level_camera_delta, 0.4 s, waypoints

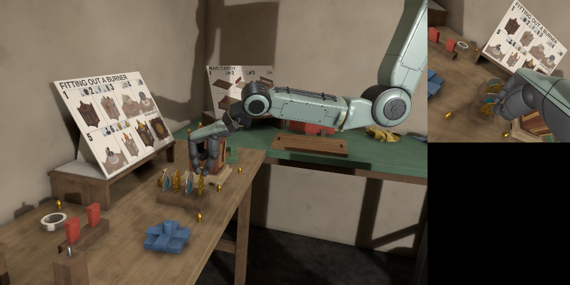R -28 343 838, -9 100 3, -89 -9 45, 0, tips 19 46 149, 22 65 150, 8 53 89, -13 48 80. Base. Camera 455, 1 30 96, 100 -2 0

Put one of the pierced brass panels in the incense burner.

R515455519500500500500t502515494i502487494m500499493r500500494 B500500500
